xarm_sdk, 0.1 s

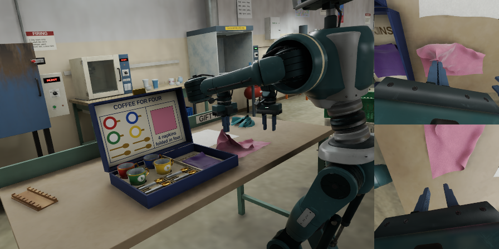R 350 -124 75, 1 0 -100, 99 16 1, 34. L 446 83 105, -3 1 -100, -26 -97 0, 1. Base. Camera -370 1011 449, 74 -63 -24, -66 -74 -10
right.set_servo_cartesian([349.9, -123.7, 74.6, 179.6, 0.3, 99.0])
right.set_gripper_position(263)
left.set_servo_cartesian([446.1, 83.0, 105.3, -179.9, 1.8, -15.2])
left.set_gripper_position(10)
base.move(0.0, 0.0, 0.0)

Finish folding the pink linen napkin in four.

right.set_servo_cartesian([349.3, -128.5, 74.5, 179.6, 0.2, 91.1])
left.set_servo_cartesian([468.4, 79.9, 95.7, -179.8, 1.4, -18.1])
left.set_gripper_position(0)
base.move(0.0, 0.2, 0.0)
